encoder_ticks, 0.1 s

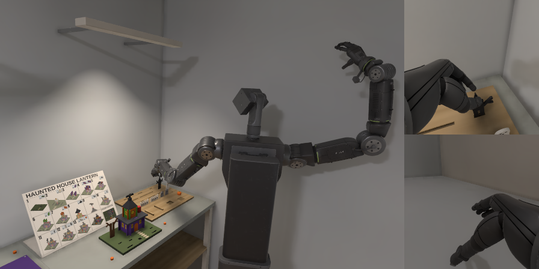R joints 38 109 59 85 128 -60 -17, 129 -360 960, 96 28 -6, -8 45 89, 81, tips 13 -10 103, 18 89 104, 3 90 105, -11 90 102, -24 88 86. L joints 23 34 18 58 19 -44 49, 573 599 117, 50 -19 -85, -38 -93 -2, 6, tips 12 -26 104, 13 -53 106, 6 -37 62, -8 -33 56, -18 -33 50. Torso joints 854. Base. Camera -1123 108 818, 97 11 -21, 12 -99 6
2480,3290,2714,3013,3505,1365,1858,81,13,-10,103,18,89,104,3,90,105,-11,90,102,-24,88,86,2307,2432,2250,2708,2266,1547,2606,6,12,-26,104,13,-53,106,6,-37,62,-8,-33,56,-18,-33,50,854,0,0,2048

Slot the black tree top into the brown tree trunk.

2480,3290,2714,3013,3505,1365,1858,81,13,-10,103,18,89,104,3,90,105,-11,90,102,-24,88,86,2314,2428,2246,2676,2268,1574,2597,0,13,-30,104,14,-47,105,6,-37,62,-8,-33,55,-17,-33,50,854,0,0,2048
